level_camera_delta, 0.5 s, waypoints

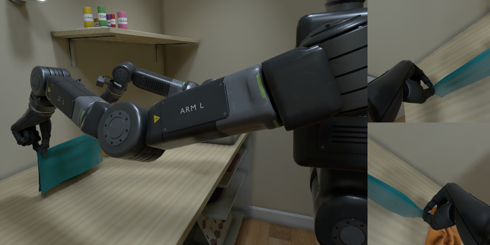R -305 243 928, -3 100 -7, -92 0 39, 0, tips 14 36 124, 17 51 125, 7 45 63, -10 43 56, -22 42 51. L -397 244 703, 3 100 6, 92 -1 -39, 0, tips 16 -42 124, 16 -57 125, 7 -46 63, -10 -43 56, -22 -42 51. Base. Camera 1191, 0 24 97, 100 2 0

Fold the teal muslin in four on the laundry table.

R560478473500500499500t505527488i506472485m500500500r500500500l500500500 L559477473500500499501t503473486i505525488m500500500r500500500l501501501
